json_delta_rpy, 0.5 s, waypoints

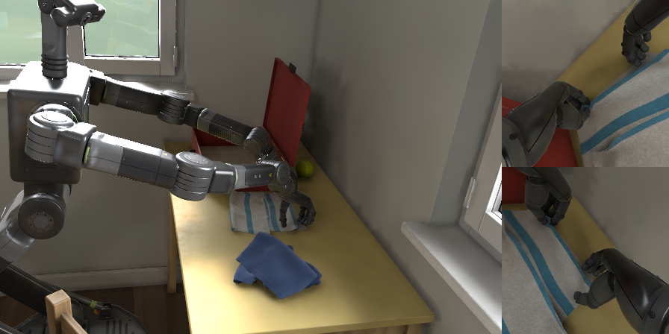R 693 -82 20, 0 0 -100, 94 34 0, 48, tips 15 15 124, 21 78 125, 4 78 125, -13 79 122, -28 80 109. L 710 82 15, 2 -1 -100, -99 15 -2, 0, tips 17 -51 119, 24 -60 126, 5 -55 124, -13 -52 122, -28 -54 109. Base. Camera 225 -1331 818, 22 88 -43, 97 -21 8

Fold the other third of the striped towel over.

{"right": {"position": {"x": 4.9, "y": 0.9, "z": -7.2}, "rotation": {"roll": 0.4, "pitch": 0.3, "yaw": 0.7}, "grip": 0.51, "thumb": {"thumb_x": 0.5, "thumb_y": -0.4, "thumb_z": 0.1}, "index": {"index_x": 0.0, "index_y": 0.1, "index_z": 0.0}, "middle": {"middle_x": 0.1, "middle_y": 0.4, "middle_z": -0.1}, "ring": {"ring_x": 0.0, "ring_y": 0.7, "ring_z": 0.0}, "little": {"little_x": 0.1, "little_y": 0.2, "little_z": 0.0}}, "left": {"position": {"x": -1.7, "y": -0.6, "z": -5.1}, "rotation": {"roll": 0.3, "pitch": 0.8, "yaw": 0.0}, "thumb": {"thumb_x": 3.2, "thumb_y": -25.6, "thumb_z": -16.3}, "index": {"index_x": -4.8, "index_y": 25.2, "index_z": -11.2}, "middle": {"middle_x": 0.4, "middle_y": 10.1, "middle_z": -5.1}, "ring": {"ring_x": 0.0, "ring_y": 0.1, "ring_z": 0.0}, "little": {"little_x": 0.2, "little_y": -0.9, "little_z": 0.0}}, "base": {"forward": -0.1, "left": 0.7, "turn_left": 0.0}}
